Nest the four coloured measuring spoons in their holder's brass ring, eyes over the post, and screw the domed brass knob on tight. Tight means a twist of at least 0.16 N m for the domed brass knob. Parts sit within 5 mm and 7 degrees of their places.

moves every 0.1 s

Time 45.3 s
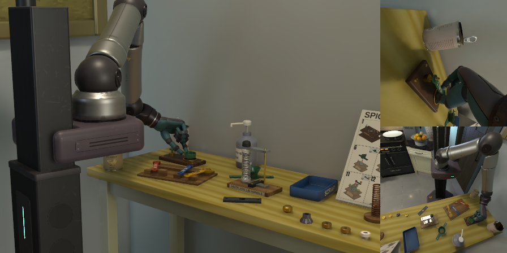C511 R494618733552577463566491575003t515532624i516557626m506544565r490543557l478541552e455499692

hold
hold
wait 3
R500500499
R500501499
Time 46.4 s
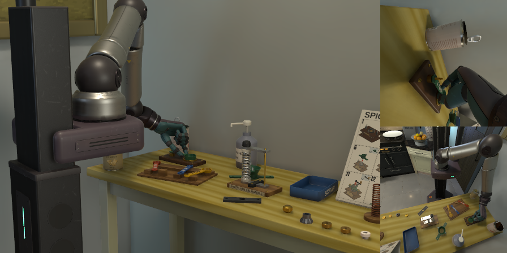C511 R494621733552577463566491575003t515532624i516557626m506544565r490543557l478541552e455500693

hold
hold
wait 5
Rt500504499i501496499
R500498499t501500500i500499500
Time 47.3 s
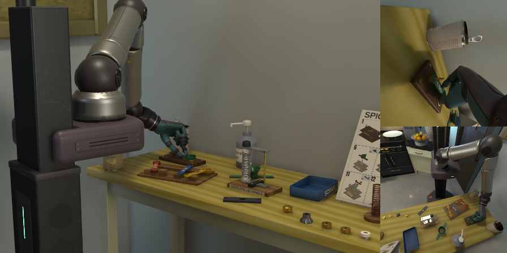C511 R494621733552577463566491575003t515532624i516557626m506544565r490543557l478541552e455501694

Rt500498500i500502500
R500497499t500496500i499504500
R500493498t500492500i499512499m500500502r500500502l500500502
R500485498t500492500r500498503l501498503
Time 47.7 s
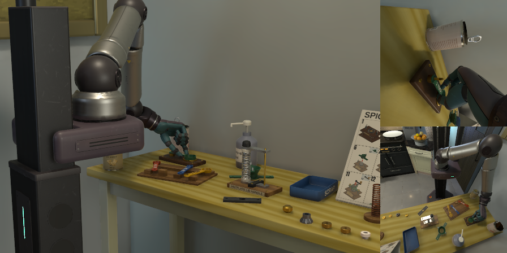C511 R494620733552577463566491575010t515528624i515562626m506544565r490543557l478541552e455500693

R500471498t500498500i500507499m500499507r501497504l501497503
R500459496500498500500i500501500r500499503l500499503
R502455489500492500500m500501504r500500502l500500502
R503460480500486499500m500500502r500500502l500500502
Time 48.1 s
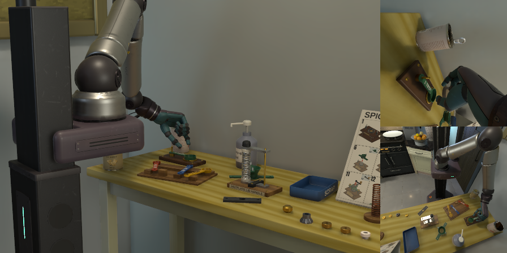C511 R494610733553577464564491576015t516525624i515569625m506543571r490541562l478539556e455492688

R505472473500480499500m500500502r500500502
R506484468500477499500m500500502r500500502l501500502
R507494466499475500500m500500502r500500502
R506500464499475500500r500500502l501500502
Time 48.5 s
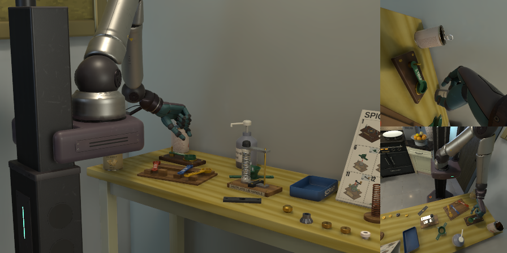C511 R497603725561576477545491589015t516526624i515568626m506543573r490541564l479539558e455482679

R506502464499475500500r500500502
R506503464499475500500l500500501
R506504465499474500500
R506504465500474500500
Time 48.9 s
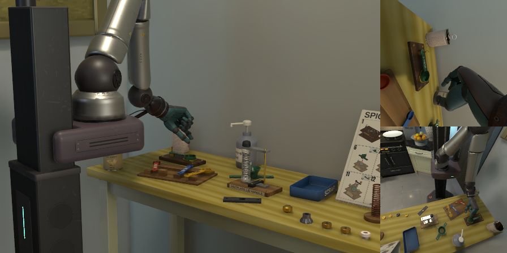C511 R499604715565576493520492598015t516526624i515568626m506543574r490541566l479539559e461478674

R506504465500474500500
R506503465500474501500
R506503465500474501500
R506503465500474501500
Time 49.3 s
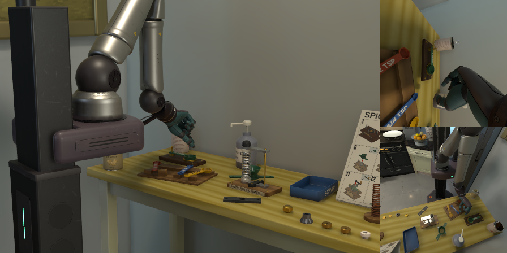C511 R501605705564576511492492599015t516526624i515568626m506543574r490541566l479539560e473478668

R507504465500474500500
R507504465499474500500
R507503465500474500500
R507503465499474500500
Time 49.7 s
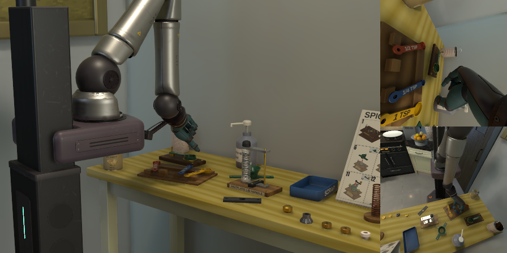C511 R503606695559576528466493594015t516526624i515568626m506543574r490541566l479539560e484479660

R507503465500474500500
R508505466499474500500
R507510467499475500500
R507515470499477500500
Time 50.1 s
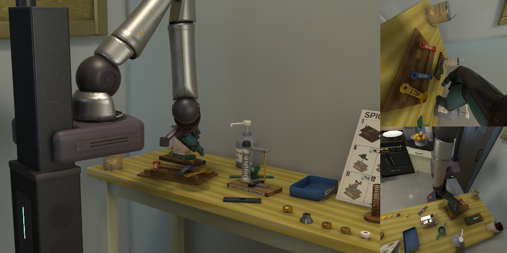C511 R506608685550576542441494581015t516526624i515568626m506543574r490541566l479539560e493481652

R504519477499483501500
R502519486
R500514493
hold
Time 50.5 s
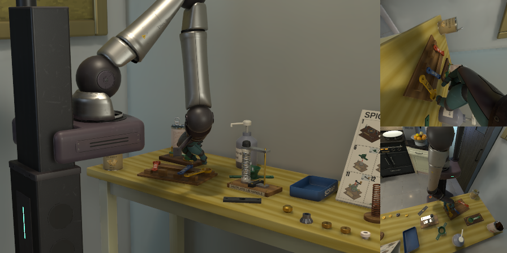C511 R507613680543576548430494572015t516526624i515568626m506543574r490541566l479539560e500487651

R499503499
hold
hold
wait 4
R499504499
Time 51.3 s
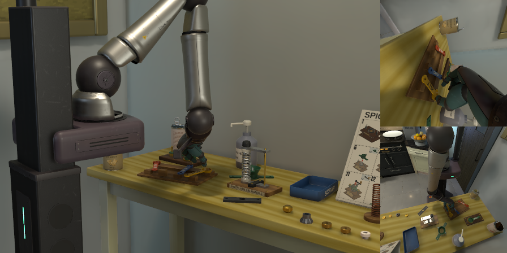C511 R506614680543576548430494571015t516526624i515568626m506543574r490541566l479539560e501488651

R499509499
R499514499
R500517499
R500516499
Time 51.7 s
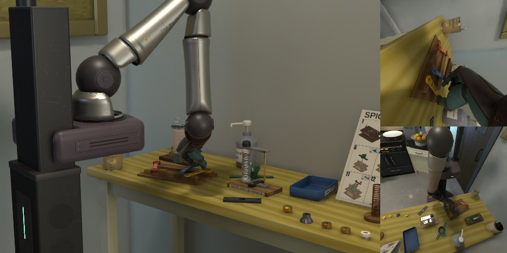C511 R506618680543576548430494571015t516526624i515568626m506543574r490541566l479539560e503492652

R500514499
R499509499
hold
hold
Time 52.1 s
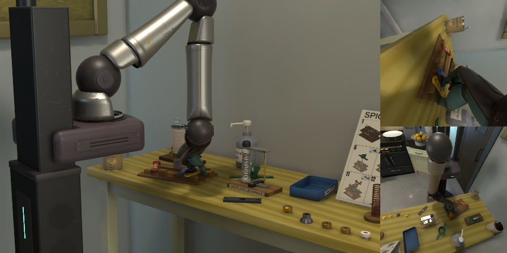C511 R506622680543576548430494571015t516526624i515568626m506543574r490541566l479539560e506496653

hold
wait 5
Rt500504500i500495500
hold
Ri500494500
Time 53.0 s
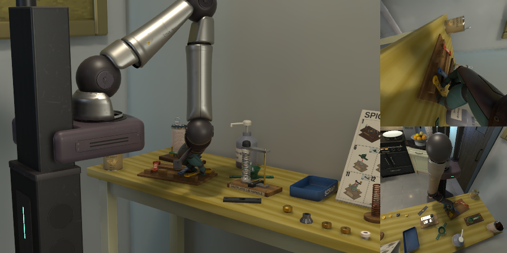C511 R506622680543576548430494571010t516529624i515564626m506543574r490541566l479539560e506496653

Rt499504500i500494500
Ri500494500
Rt500503500i501494500
Rt500504500i501494500
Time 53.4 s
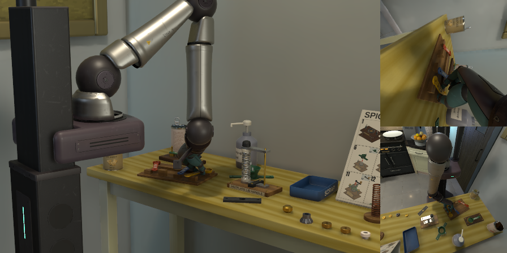C511 R506622680543576548430494571004t515531624i516559626m506543574r490541566l479539560e506496653

Rt500502500i500496499
Rt501506498i501493497m500500498r500500498l500500498
Rt501507498i501493497m500500497r500500497l501500497
R500497500t501510497i501491497m500500497
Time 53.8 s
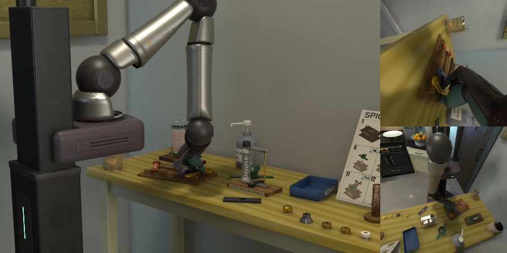C511 R506622680543576548430494571003t515532624i516557625m506543572r490541564l479539557e506496653

R499491500501501500500m500500497r500500497l501501497
R498484505501504500500m500500497r500500497
R496477512501510500500t501509498m500500497l500500498
R493477521500516500500m500500497r500500497l500500498
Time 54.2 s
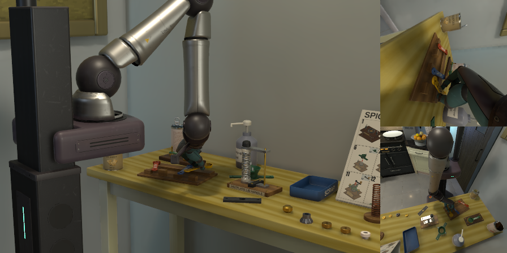C511 R506617682545576547434493575003t515532624i516557626m507544568r490540561l479540555e503492652

R491480527500521500500
R490485530500524500500m500500497r500501498l500501498
R490488531500525500500
R490489531500525500500
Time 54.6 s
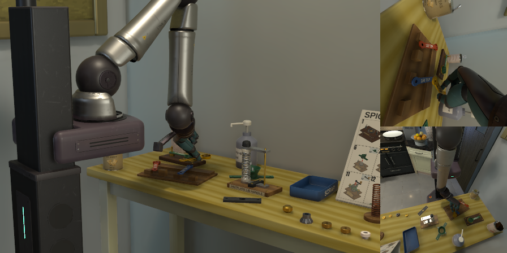C511 R504612691555576534455493589003t515532624i516557626m507544565r490541558l479540553e495486656

R490490531500525500500m500501498r499501499l500501499
R490490531500526500500
R490490531500526500500
R491490531500526500500
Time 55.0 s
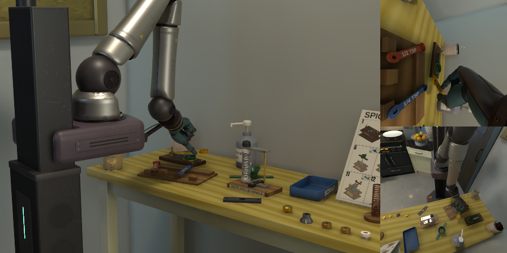C511 R501609701562576518481493598003t515532624i516557626m507545564r490542558l478541552e484482664

R491489531500526500500
R491489532500526500500
R491489532500526500500
R491489532500526500500
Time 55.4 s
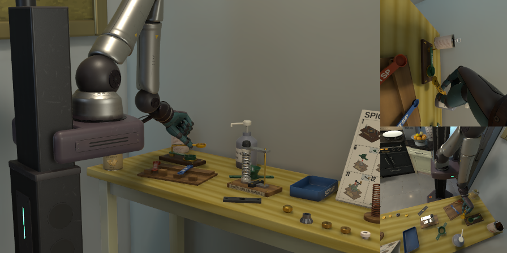C511 R499606710565576500508493599003t515532624i516557626m507545564r490542557l478541552e471479671

R491489532500526500500
R492489532500526500500
R491489532500526500500
R492490532501526500500
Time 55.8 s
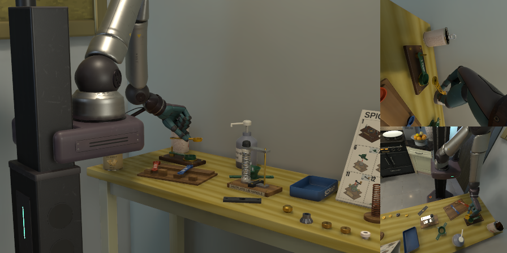C511 R497603720562576482535493594003t515532624i516557626m507545564r490542557l478541552e460479675

R491492531501526501500
R492496531500526501500
R492503530500526501500
R493513526500522501500
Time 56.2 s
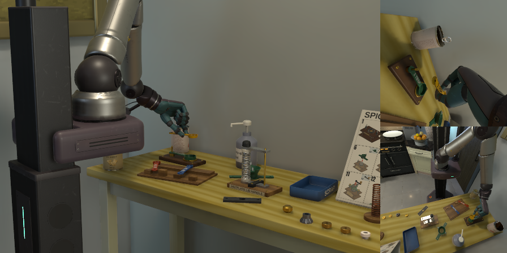C511 R495602730555577466559493580003t515532624i516557626m507545564r490542557l478541552e455483681

R494525518500516500500
R497531510500510500500
R499529504
R500521501
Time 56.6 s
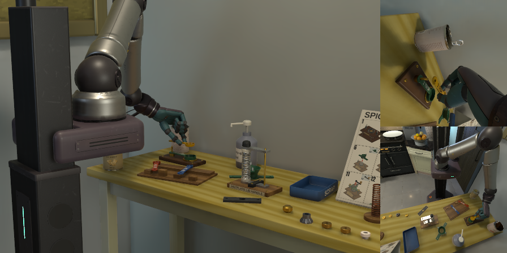C511 R493611734550577460568494573003t515532624i516557626m507545564r490542557l478541552e455493689

R500512499
hold
hold
hold
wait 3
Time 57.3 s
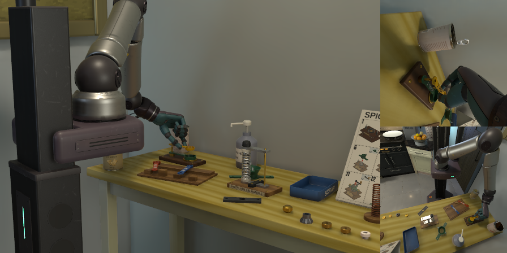C511 R493613734550577460568493573003t515532624i516557626m507545564r490542557l478541552e455496691

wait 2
R501500500500500501500
R502500500501499502500
R502501500
R501501499
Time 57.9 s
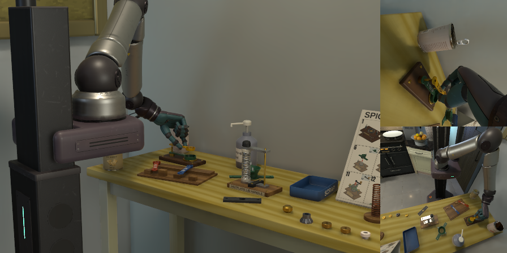C511 R494614734549578461568494573003t515532624i516557626m507545564r490542557l478541552e456495690

R500504499
R500508499
R500511499
R500511499
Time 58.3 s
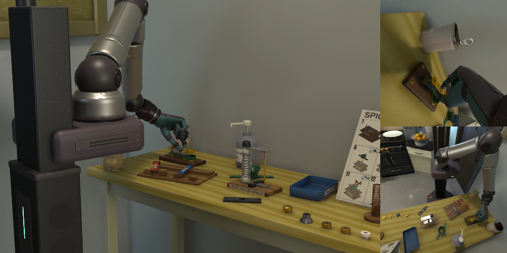C511 R494616734549578461568494573003t515532624i516557626m507545564r490542557l478541552e456497691

R500508499
hold
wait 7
R500500498
hold
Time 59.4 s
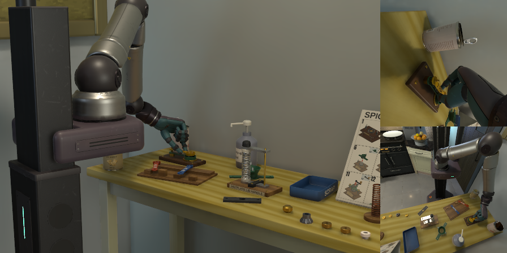C511 R494618734549578461568494573003t515532624i516557626m507545564r490542557l478541552e456498692

R500503498
R500505499
R499505499
hold
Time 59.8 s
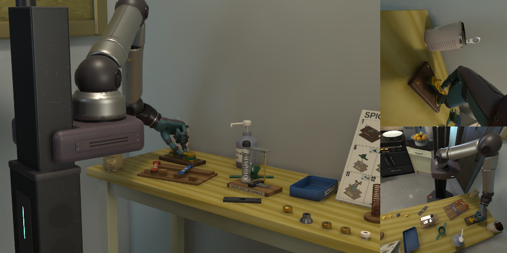C511 R494620734549578461568494573003t515532624i516557626m507545564r490542557l478541552e456499693

hold
R500500499
hold
hold
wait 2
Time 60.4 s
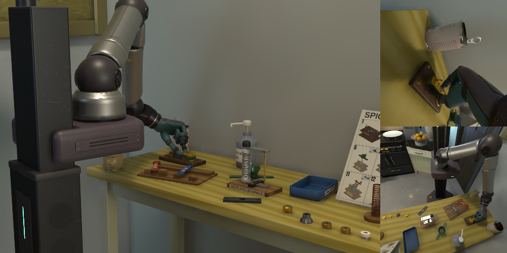C511 R494620734549578461568494573003t515532624i516557626m507545564r490542557l478541552e456500693

hold
Rt501505499i501496499
R500498499t500499500i500499500
Rt500498500i500502500
R500497499t500496500i499504500
R500492498t500492499i499511499m500500502r500500502l500500502
